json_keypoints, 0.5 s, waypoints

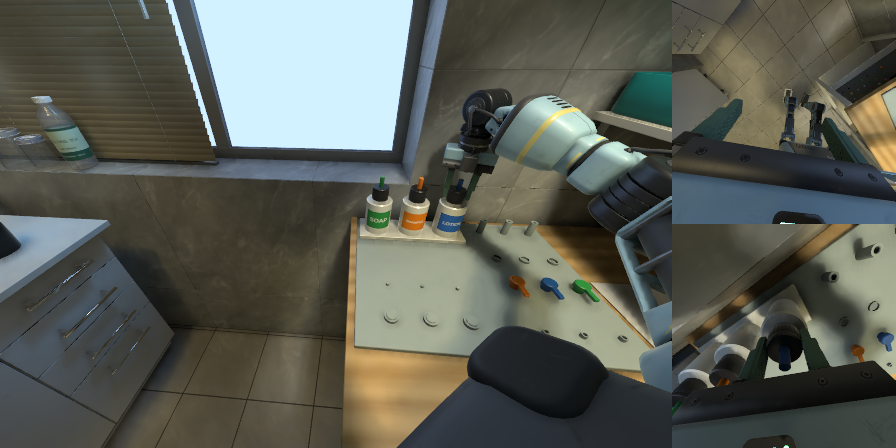R 500 -620 151, 0 0 -100, -84 -54 0, 43. L 362 236 351, 0 0 -100, 0 -100 0, 110. Base. Head -33 36. Camera 208 -48 459, 68 -44 -59, -54 -84 0
{"right": {"points": [499.6, -619.9, 271.2, 526.2, -602.6, 151.2, 473.1, -636.8, 151.1]}, "left": {"points": [362.1, 235.6, 470.8, 362.3, 170.5, 350.8, 362.2, 300.5, 350.8]}, "base": [0.0, 0.0, 0.000], "head": [-0.574, 0.637]}

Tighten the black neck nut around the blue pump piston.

{"right": {"points": [500.5, -619.0, 270.8, 527.0, -632.9, 150.8, 474.3, -604.6, 150.8]}, "left": {"points": [362.4, 235.8, 470.5, 362.5, 170.8, 350.6, 362.4, 300.8, 350.5]}, "base": [0.1, 0.0, 0.000]}
